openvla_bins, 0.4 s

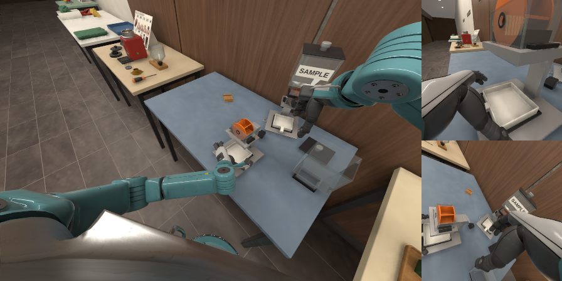R 250 -51 393, 0 62 78, 28 -75 60, 68, tips 16 5 125, 22 88 126, 4 88 126. L 97 70 648, 53 15 84, 56 68 -47, 96, tips 17 31 112, 21 -124 112, 3 -125 113. Base. Camera 586, 0 -62 -78

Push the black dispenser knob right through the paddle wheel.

128 128 128 128 128 128 181 128 128 128 128 128 128 128 128 128 126 128 127 128 128 128 255 127 129 127 128 127 127 129 125 126 128 128 128
